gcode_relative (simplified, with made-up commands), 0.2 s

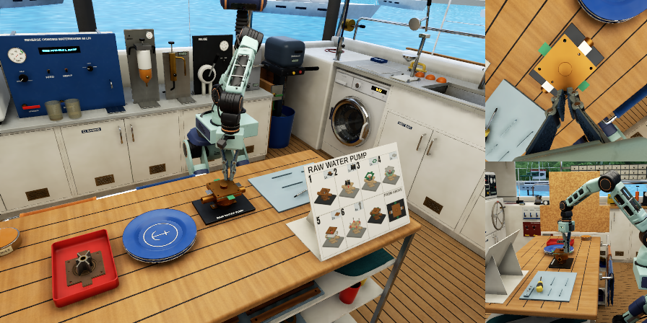R 505 -204 112, 1 0 -100, -52 -86 0, 8. Base. Camera 1389 -648 745, -75 43 -50, 47 88 5

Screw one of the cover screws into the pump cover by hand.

G91 G1 X0.0 Y0.0 Z0.0 A0.4 B0.1 C-0.4 S6.0
